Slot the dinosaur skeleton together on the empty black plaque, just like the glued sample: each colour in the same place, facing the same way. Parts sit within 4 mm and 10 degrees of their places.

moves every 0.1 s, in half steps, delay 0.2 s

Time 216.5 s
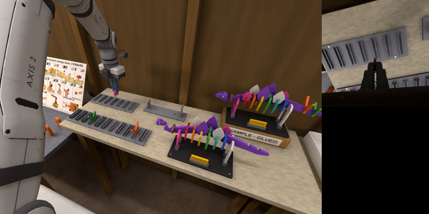C537 R450596406499600501583502444004e453485328

R571480434498538499500
R572480432500538500500
R571482434500538500500
R571482434498540499500
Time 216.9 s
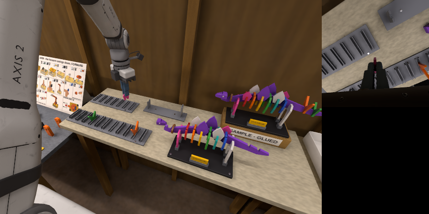C537 R466592392499600501564502423004e460476318

R571480434498540499500
R571480434498538499500
R571480434498538499500
R570482435498538499500
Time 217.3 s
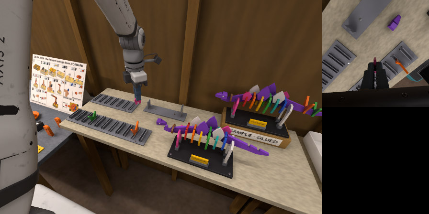C537 R481588378499600501539501408004e466470307

R570482435500538500500
R571480434500538500500
R571480434498538499500
R571482434498538499500
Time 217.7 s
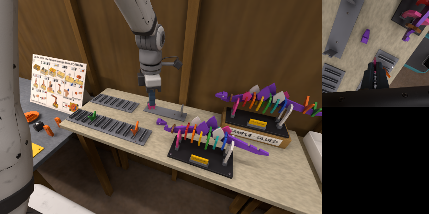C537 R497584364499600501511502401004e471465297

R570482435498538499500
R569482433498540499500
R567482436498538499500
R564486441500534500500
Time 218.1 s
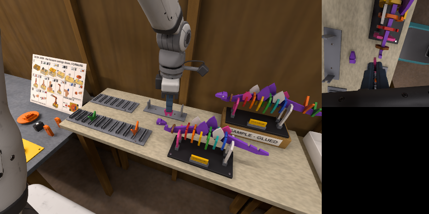C537 R512580349499600501482501402004e474462288

R549502457500526500500
R529516473498516499500
R512518489
R505510496
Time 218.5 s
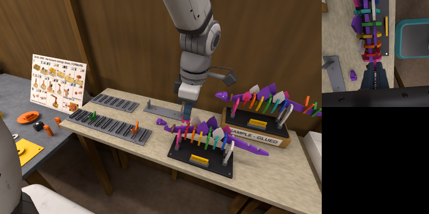C537 R522580340499600501463501407004e477462284

R500504500500500500500
hold
hold
hold
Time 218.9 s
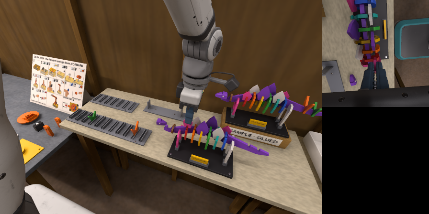C537 R523582339499600501462500407004e478462285

hold
R500504500
R501508498
R501510498
R500510500
R500512500
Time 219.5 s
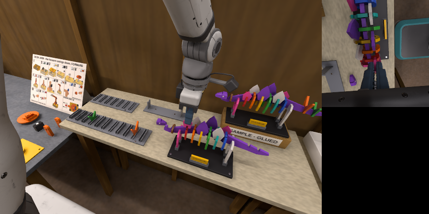C537 R523583339500600501462500407004e478463285

R500512500
R500512500
R500510500
R500510500
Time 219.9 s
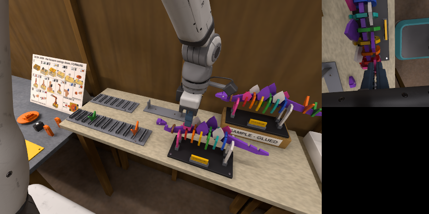C537 R523586339499600501462500407004e480463287

R500510500
R500512500
R500512500
R500508500
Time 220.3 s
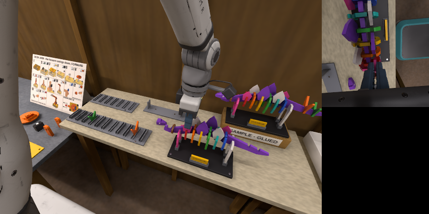C537 R523588339499600501462500407004e481464288

hold
hold
R500500500500500500514
R500500500500500500509
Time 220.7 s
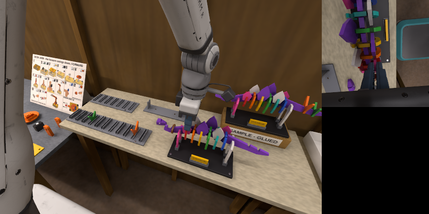C537 R523589339499600501462500407004e481464289

hold
hold
hold
hold
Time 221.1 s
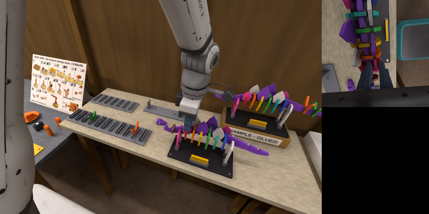C537 R523589339499600501462500407013e481464289

R500470500
R499442502500500500527
R492436509
R486456522500498500500
R476492544500496500500
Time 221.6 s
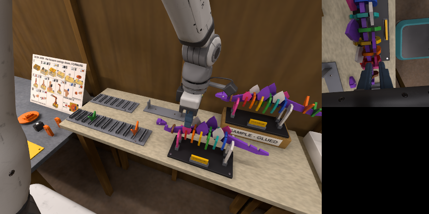C537 R523582340500600501462501407021e477462284

R465528558500494500500
R457552570500492500500
R453562577500492500500
R452566579500492500500
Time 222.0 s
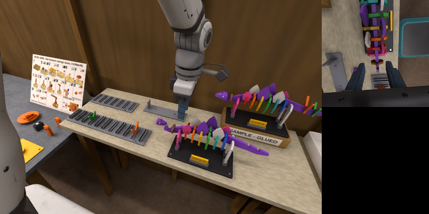C537 R517582350500600501465501406040e477464292

R452566579501492498500
R452566579501494498500
R454566572500494500500
R466560554502494501500
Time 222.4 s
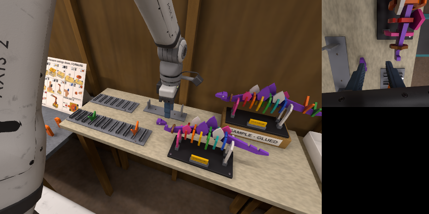C537 R506596366501600500471500404040e478473309

R481550533
R493530515
R498516503
hold
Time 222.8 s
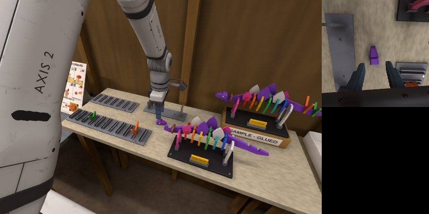C537 R500608377500600500474500403040e478480319

hold
hold
R501518498
R501536498
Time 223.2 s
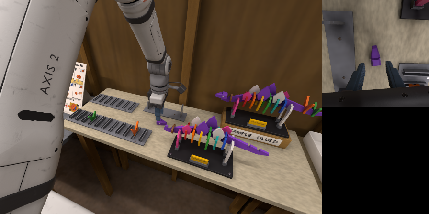C537 R500609377500600501474501403040e478481319

R501546498
R500544500
R500528500
hold
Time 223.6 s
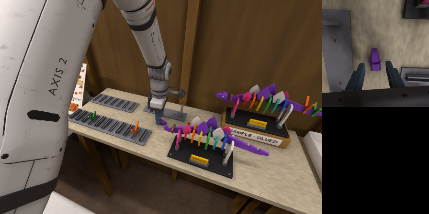C537 R500617377500600500474500403040e480485323

hold
R501500498500500500460
R500500500
hold
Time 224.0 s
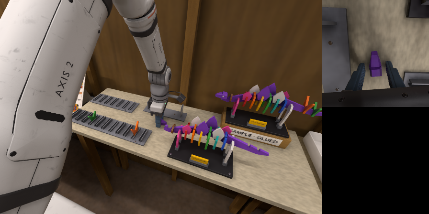C537 R500619377500600501474501403040e480486324

hold
hold
hold
hold
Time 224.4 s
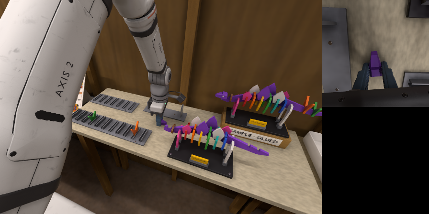C537 R500619377500600501474501403022e480486324

hold
R501470498500498500500
R499444497500494500500
R500440493497484501500
R502456489497474501500
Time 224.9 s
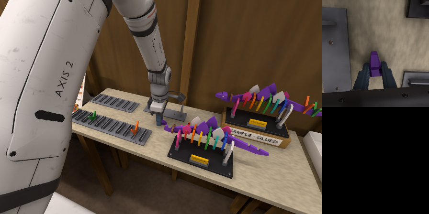C537 R500617377500600501474501403021e480485323

R503472488497466501500
R502482485496462500500
R502488485496462500500
R503490488496462500500
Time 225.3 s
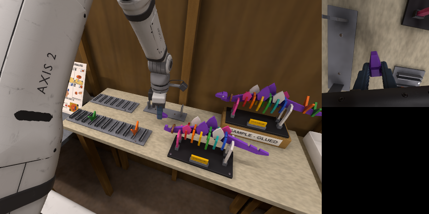C537 R500607374500600499495499400021e478479316

R504488486496462500500
R502488485496462500500
R502488485496462500500
R502488485496460500500
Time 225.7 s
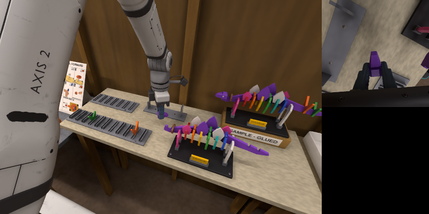C537 R501605372501600496520496402021e477477315

R502488485497460498500
R504488486497462498500
R504490486497462498500
R504490486497462498500
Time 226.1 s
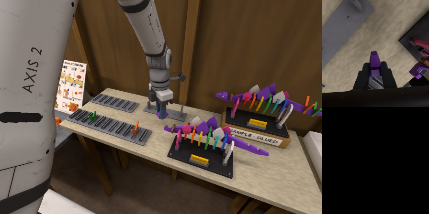C537 R502602368504600494551493414021e476475312

R503488488497462498500
R503488488497462498500
R504488486498462496500
R504488486498462496500
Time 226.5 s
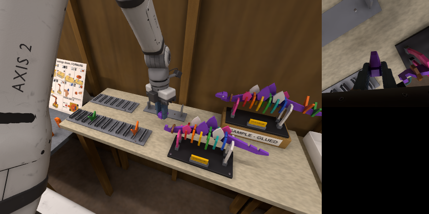C537 R502599366508599493573490433021e475473310

R503488488498462496500
R503488488498462496500
R503488488498462496500
R505486489499462497500
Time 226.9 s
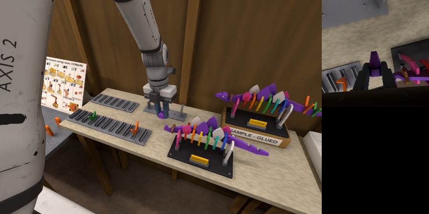C537 R503597363512599494587487453021e474471307

R504488490499462497500
R505488489498462496500
R503488488498460496500
R503488488499460497500
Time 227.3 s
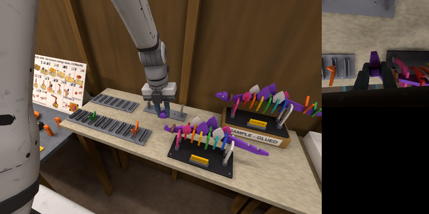C537 R504595360516599498597484483021e472468302

R503488488500462496500
R503490488500462496500
R502488489501462498500
R502488489501462498500
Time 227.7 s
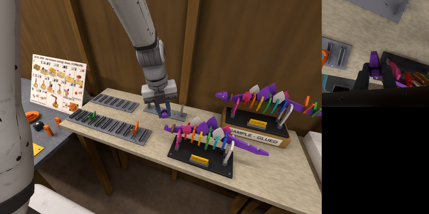C537 R505592358519598503597480512021e470465297

R502488489502462497500
R500490488500462496500
R502488489502462497500
R503488488502462497500
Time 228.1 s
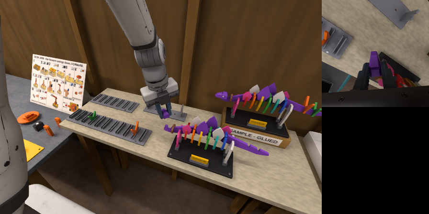C537 R505590356520598509589478539021e469463292

R502488489502462497500
R500490488501462498500
R502490489501462498500
R502488489504462498500
